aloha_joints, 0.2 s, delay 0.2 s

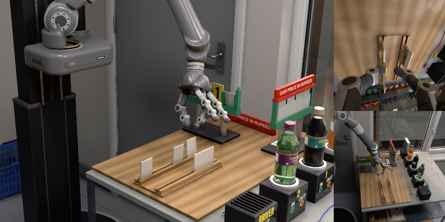R joints -54 44 -26 111 -23 32 37, 561 184 158, 27 -32 -91, 96 9 25, 21, tips 0 -24 176, 30 124 157, 0 21 179, -30 125 157. Torso joints 880. Base. Camera 1774 -1085 865, -68 64 -36, 68 73 1
[-0.946, 0.766, -0.457, 1.929, -0.403, 0.554, 0.653, 0.14, 0.000, -0.024, 0.176, 0.030, 0.124, 0.157, 0.000, 0.021, 0.179, -0.030, 0.125, 0.157, 0.880, 0.000, 0.000, 0.000]

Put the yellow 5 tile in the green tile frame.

[-0.953, 0.790, -0.463, 1.917, -0.391, 0.554, 0.683, 0.14, 0.000, -0.023, 0.176, 0.030, 0.124, 0.157, 0.000, 0.021, 0.179, -0.030, 0.125, 0.157, 0.880, 0.000, 0.000, 0.000]
